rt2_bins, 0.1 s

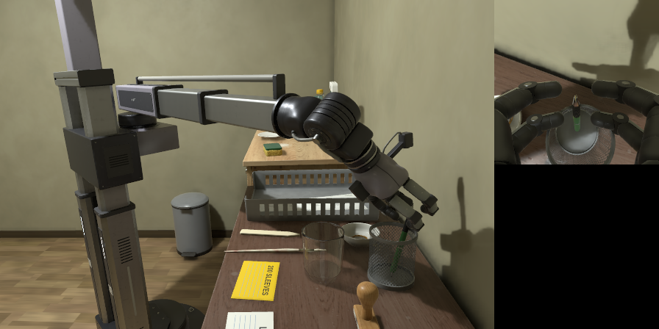R 125 -1057 118, 57 -30 -76, -40 -92 6, 28, tips 18 -21 131, 18 22 130, -18 22 130, -18 -22 131. Camera -482 -1353 402, 59 76 -27, 78 -63 -6

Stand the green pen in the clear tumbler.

0 132 127 128 128 128 128 214 128 128 128 128 126 128 128 126 128 128 130 128
